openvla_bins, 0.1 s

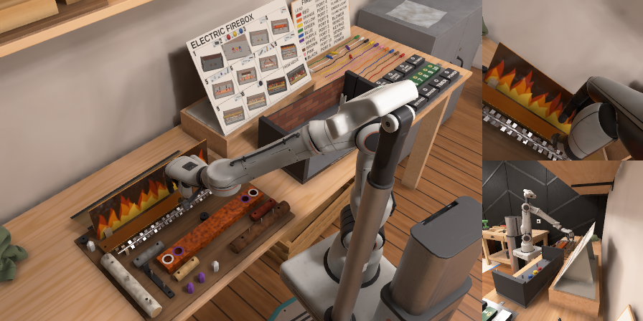R -205 106 1467, -22 55 80, -67 -68 29, 12, tips 21 43 176, 22 89 178, 9 62 105, -14 57 94, -30 55 84. Base. Camera 1199, 0 -73 -68

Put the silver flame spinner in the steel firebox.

127 137 133 127 129 127 35 128 128 128 128 128 128 128 128 128 128 128 128 128 128 128 128 128 128
